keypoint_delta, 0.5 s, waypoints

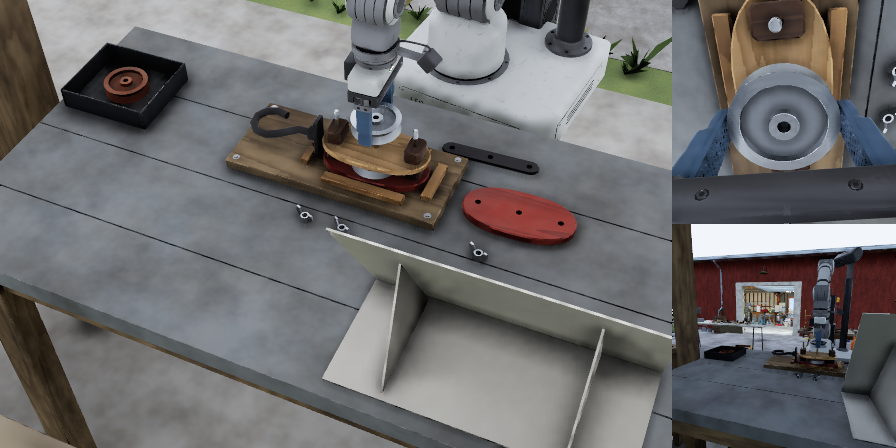R 26 991 1134, -1 100 0, -39 0 -92, 79. Base. Camera 1932, -3 73 68, 100 4 0

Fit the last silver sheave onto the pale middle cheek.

R500505500495501488505501511 B500500500
